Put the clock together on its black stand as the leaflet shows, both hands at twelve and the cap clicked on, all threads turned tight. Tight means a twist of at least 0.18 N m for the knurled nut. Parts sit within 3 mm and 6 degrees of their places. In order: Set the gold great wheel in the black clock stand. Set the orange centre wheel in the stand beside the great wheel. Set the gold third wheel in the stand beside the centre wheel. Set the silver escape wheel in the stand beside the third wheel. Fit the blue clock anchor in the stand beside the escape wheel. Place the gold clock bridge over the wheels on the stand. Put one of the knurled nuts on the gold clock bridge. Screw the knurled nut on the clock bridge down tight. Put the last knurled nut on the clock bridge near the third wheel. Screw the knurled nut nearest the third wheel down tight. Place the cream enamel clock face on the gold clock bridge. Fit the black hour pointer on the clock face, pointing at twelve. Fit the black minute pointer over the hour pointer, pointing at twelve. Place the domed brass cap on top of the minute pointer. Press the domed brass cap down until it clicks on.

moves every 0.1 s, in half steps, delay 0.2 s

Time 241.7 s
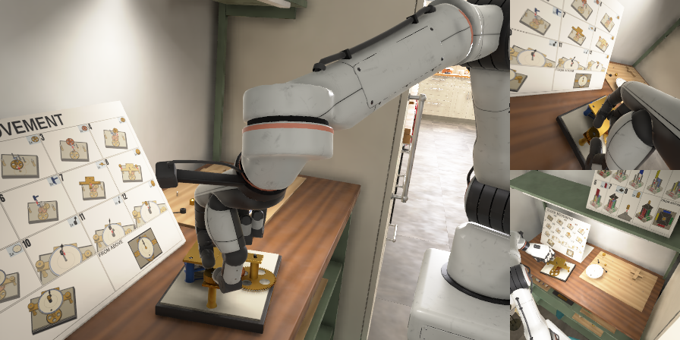C517 R491580385497600505467494594008t519546653i526585656m509564589r486561580l469559572e592489416

Rt502505498i500495498
Rt500499500i501500500
Ri500501500
Rt500497500i500502500
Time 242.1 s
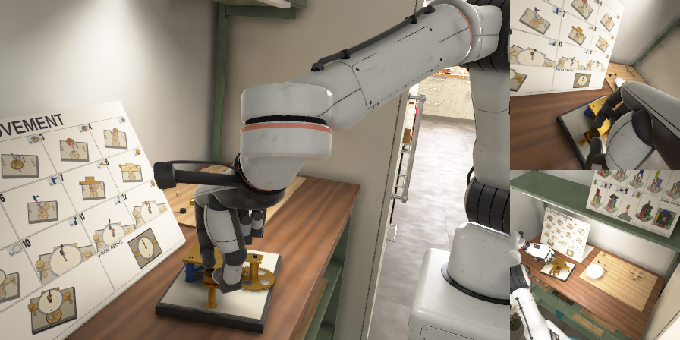C517 R491580385498600506467494594008t519546653i526586656m509564589r486561580l469559572e592489416

Rt500496500i499503501
Rt500495500i499505501m500500501r500500501l500500501
Rt503497501i499506502m500499507r500497504l500499502
Rt504498501i498505501m500499508r500497508l501497507
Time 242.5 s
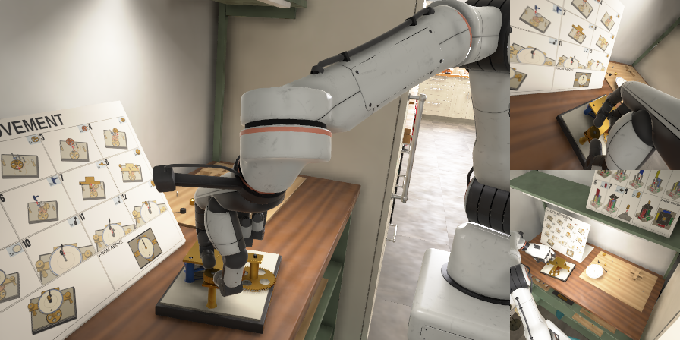C517 R492581384498600506468494594013t519543653i526589655m509564589r486561580l469559572e592489415

Rt504500501i499502501m500500508r500499506l501498504
R504498501500498500500i499500500m500500508r500499504l501498507
R504498501499482502500i500499500m500499507r500500503l501499506
R503500503499462502500t501500500m500499506l501499506
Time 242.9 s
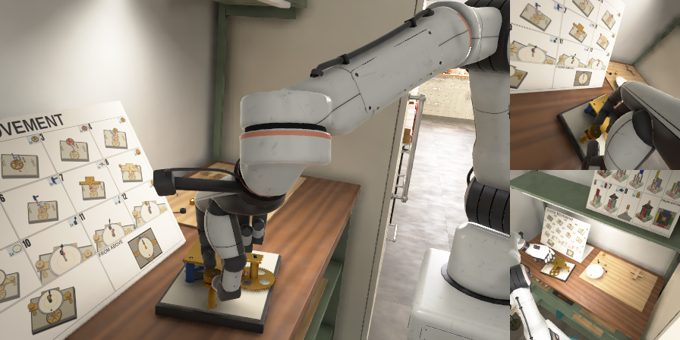C517 R492582384498600506468494594017t523540654i524594657m509563598r486558587l469557578e592489415

R503500503500440500500m500500502r500500503
R502498505500422500500m500500502r500500503
R502496505499412502500m500500501r500500503
R503496503499410504500r500500503
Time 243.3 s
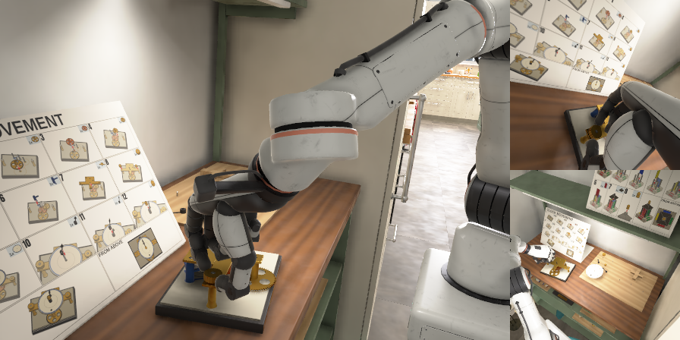C517 R492582384497600505438494578016t524540654i524593656m509562605r486558591l470555584e598485420

R503498503499416504500
R503498503499422504500
R503498503497430503500
R503496503497446503500
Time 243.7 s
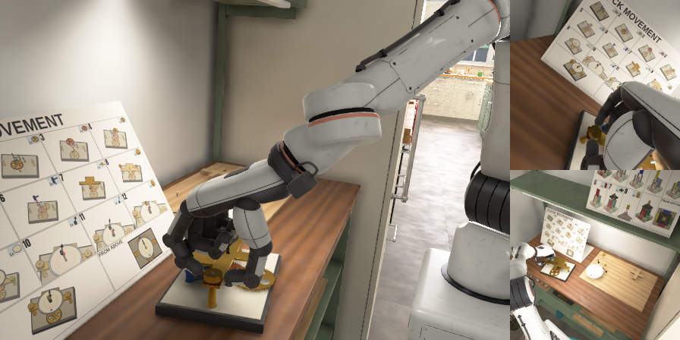C517 R491582385495600503403494525016t524540654i524593656m509562605r486557594l470555585e611478433

R501496504497462501500
R501498503497468501500
R503498503497470501500
R503498503497470501500
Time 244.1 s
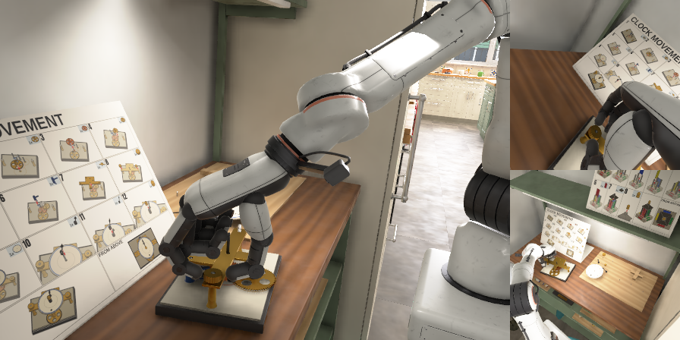C517 R491582385495600500401495487016t524540654i524593656m509562605r486557594l470555585e616476439

R501500503497470501500
R501500503500470500500
R501500503500472500500
R501500503498472499500
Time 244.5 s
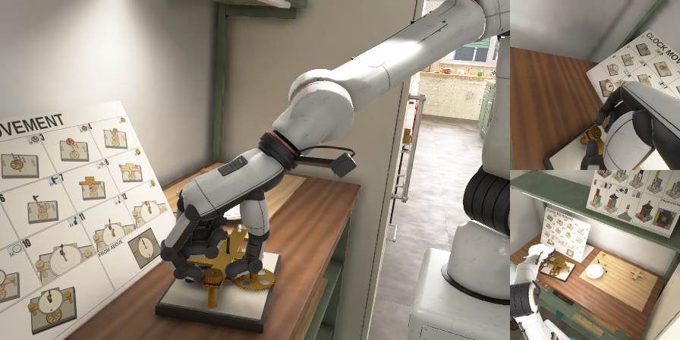C517 R491582385494600498406494465016t524540654i524593656m509562605r486557594l470555585e617476440

R504500501498472499500
R504498501497470501500
R502500501498470499500
R501500503498464499500
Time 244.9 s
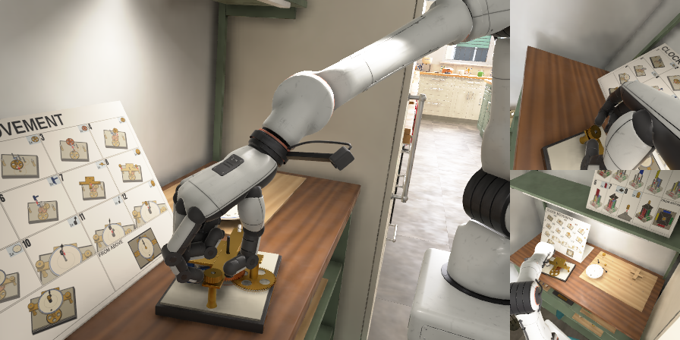C517 R491582385495600498415494448016t524540654i524593656m509562605r486557594l470555585e615476440

R502502501498456499500
R502500501498452499500
R502500501500450500500
R501500503500450500500
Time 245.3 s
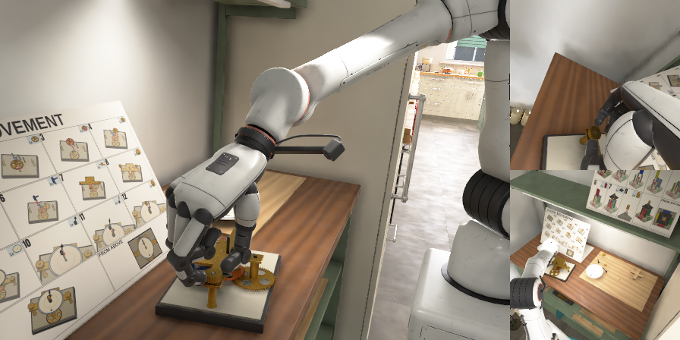C517 R491581384495600496436494424016t524540654i524593656m509562605r486557594l470555585e610477440

R503500503499456497500
R503502503499474497500
R504502501499490497500
hold
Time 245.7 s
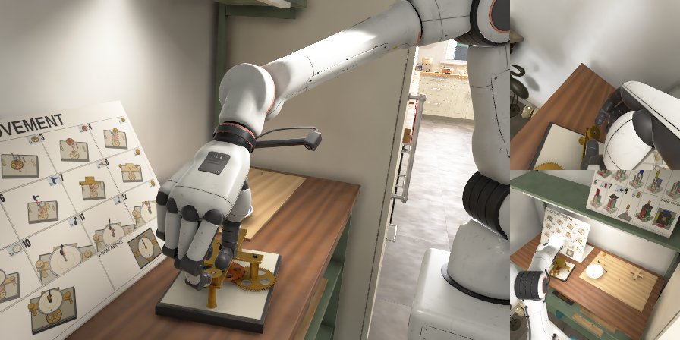C517 R490581384497600494465494407016t524540654i524593656m509562605r486557594l470555585e600480440

hold
Rt500503500i500497500
Rt500504500i500495500
R506502502t500504500i500495500
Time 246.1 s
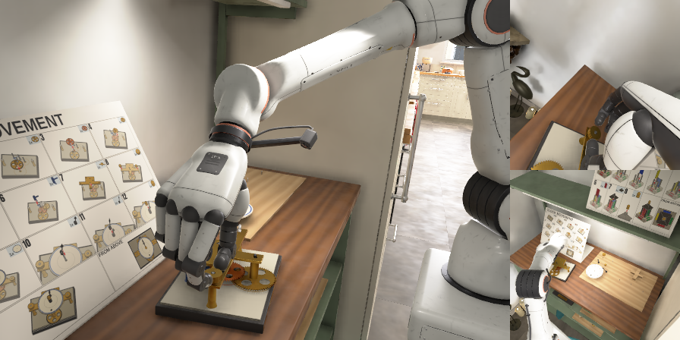C517 R490581384498600494467494406016t524540654i524593657m509562605r486557594l470555585e598481440

Rt500503500i500495500
Ri500495500
Rt500498500i500500499
Rt501503498i501494497m500500498r499500498l500500498
